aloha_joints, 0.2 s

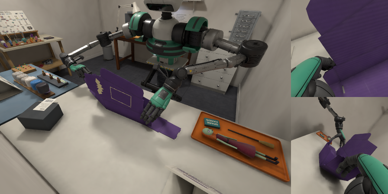R joints 66 56 -64 59 147 -88 -101, 519 -281 840, -3 56 -83, -2 83 56, 52, tips 15 13 124, 24 80 125, 6 80 125, -9 40 66, -21 39 60. L joints 93 74 -98 121 54 -44 75, 517 204 844, 3 -36 -93, -99 -11 1, 96, tips 15 14 122, 21 -110 122, 4 -104 125, -13 -119 114, -27 -100 105. Torso joints 198. Base. Camera 917 463 1272, -66 -47 -59, -59 80 3
[1.623, 1.294, -1.708, 2.106, 0.940, -0.762, 1.314, 1.00, 0.015, 0.014, 0.122, 0.021, -0.110, 0.122, 0.004, -0.104, 0.125, -0.013, -0.119, 0.114, -0.027, -0.100, 0.105, 1.154, 0.982, -1.117, 1.035, 2.568, -1.529, -1.768, 0.54, 0.015, 0.013, 0.124, 0.024, 0.080, 0.125, 0.006, 0.080, 0.125, -0.009, 0.040, 0.066, -0.021, 0.039, 0.060, 0.198, 0.000, 0.000, 0.000]

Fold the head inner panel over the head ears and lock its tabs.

[1.625, 1.295, -1.707, 2.108, 0.943, -0.764, 1.313, 1.00, 0.015, 0.013, 0.122, 0.021, -0.110, 0.122, 0.004, -0.104, 0.125, -0.013, -0.119, 0.114, -0.027, -0.101, 0.104, 1.045, 0.915, -0.976, 1.063, 2.549, -1.509, -1.748, 0.54, 0.015, 0.014, 0.125, 0.024, 0.080, 0.125, 0.006, 0.080, 0.125, -0.010, 0.040, 0.066, -0.021, 0.039, 0.059, 0.197, 0.000, 0.000, 0.000]
